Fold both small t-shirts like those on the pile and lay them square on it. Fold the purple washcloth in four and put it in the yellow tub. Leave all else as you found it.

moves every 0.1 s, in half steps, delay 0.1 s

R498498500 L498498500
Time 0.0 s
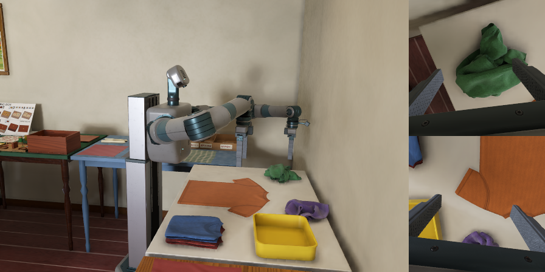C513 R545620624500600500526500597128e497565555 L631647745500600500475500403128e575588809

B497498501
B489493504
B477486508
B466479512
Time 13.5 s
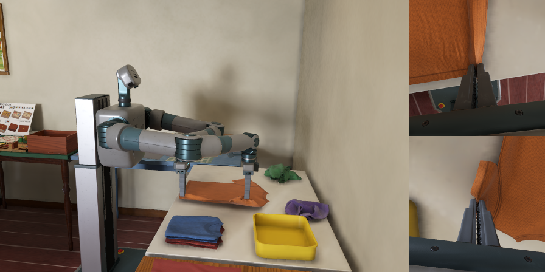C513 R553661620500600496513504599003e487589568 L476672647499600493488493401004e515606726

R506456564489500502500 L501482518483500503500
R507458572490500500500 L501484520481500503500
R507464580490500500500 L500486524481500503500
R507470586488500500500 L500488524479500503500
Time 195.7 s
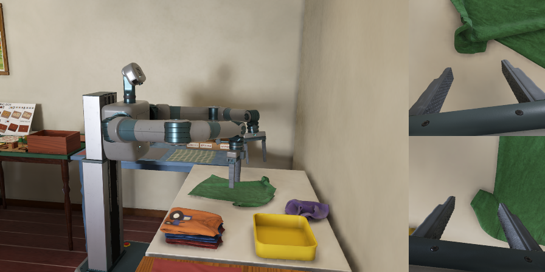C513 R539651633500600500537500593079e475576576 L577651722513598484402510486090e517593800

R491498491500494500500 L476498498500494502500 B506516489
R492498489 L476498496 B506517490
R492498489500494500500 L476498496500494500500 B505517489
R491498491 L474496496500496500500 B506516489
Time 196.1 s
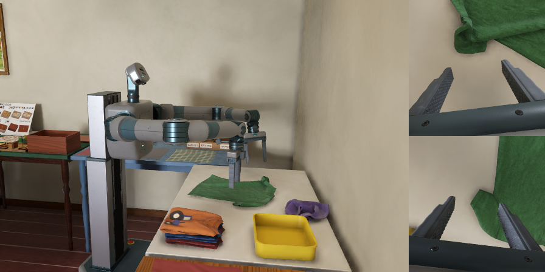C513 R539651633500600500537500593079e474576578 L577651722512598484402510486090e523593804

R491498493498494500500 L474498496500494500500 B505515490
R491498491 L477498494 B505515491
R491498491500494500500 L478500497500496500500 B505515491
R491496493 L480498499500496500500 B505514491
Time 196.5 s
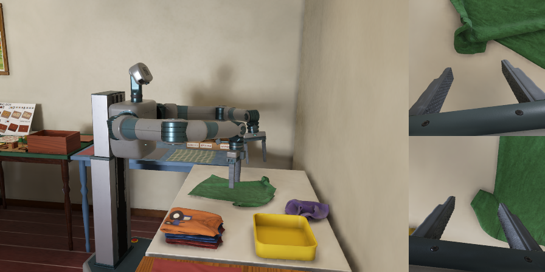C513 R539651633500600499537501593079e472576581 L577651721512598484402510485090e529593807

R493498493500496500500 L482498499500496500500 B504513492
R493500493500496500500 L482498497500496500500 B504512492
R493498493 L482496497 B504511493
R495498493500498500500 L484498497500498500500 B503510494
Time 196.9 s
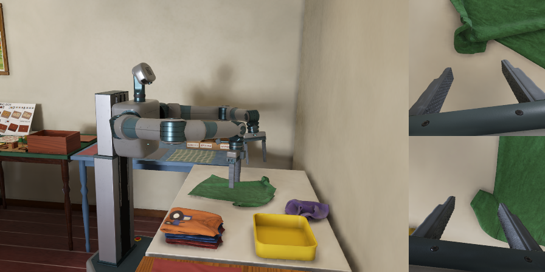C513 R539651633500600499537501593079e470576582 L577651722512598484402510486090e534593809

R495498493500498500500 L486498498500498500500 B502508495
R495498495 L488498500 B502507495
R494498497500498500500 L490498500500498500500 B502506496
L492498499 B502505497
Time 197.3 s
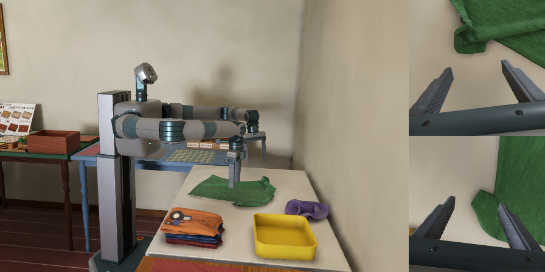C513 R538651632500600500537501593079e469576583 L577651722512598484402510486090e537593811

R498498500500498500500
R498498500 L494498499
hold
hold
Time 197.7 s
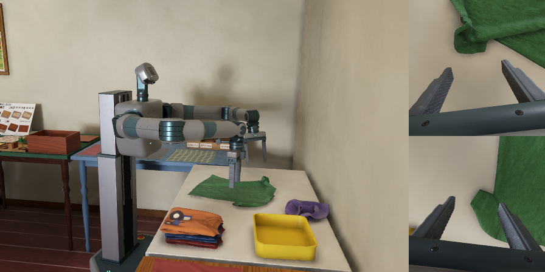C513 R539651633500600500537501593079e469576584 L577651722512598484402510486090e538593811

hold
L500498502
hold
hold
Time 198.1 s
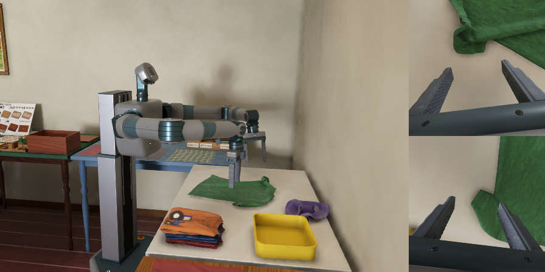C513 R539651632500600500537500593079e469576584 L577651721512598484402510486090e538593811

R500498510500500500496 L502498500500492500497
R503500521500498500490 L508500499502484502492
R505500531 L513500496501476504500
R508502536500498500492 L517502495501472504495
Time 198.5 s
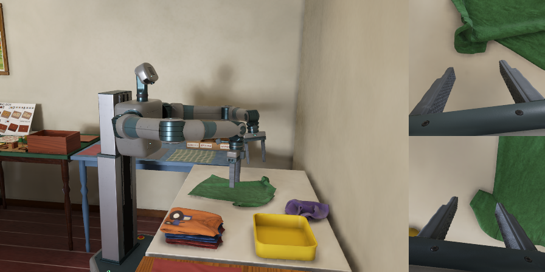C513 R539651634500600500537500593069e470576585 L577651721512598485402510482082e538593811

R512504538500498500500 L517504493501468504500
R515506543500498500492 L517506493501466504494
R517510545 L518508491503464507500
R519512546500496498491 L518508489503462507494
